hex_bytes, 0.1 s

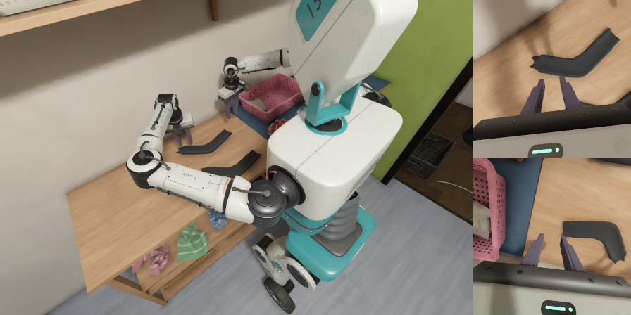R -85 665 889, -10 99 10, -69 0 -73, 40. L -297 664 700, -5 97 23, 97 0 25, 37. Base. Camera 773, -7 75 66, 100 9 0

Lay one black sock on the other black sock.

8008AA8918008027D3B5C8757BE8A97DE7F4864B68800800800
